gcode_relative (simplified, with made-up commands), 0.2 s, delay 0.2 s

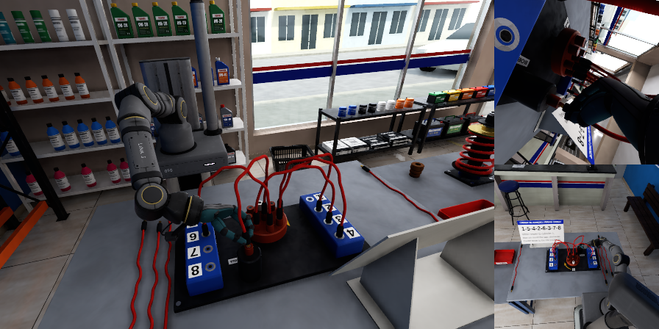R 621 154 134, 65 57 -50, -66 75 1, 9, tips 13 26 105, 15 49 105, 4 47 105. Base. Camera 1003 85 531, -86 18 -48, 24 97 -5

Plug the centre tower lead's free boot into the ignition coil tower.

G91 G1 X1.1 Y0.1 Z-4.7 A1.8 B1.4 C0.0 S0.0
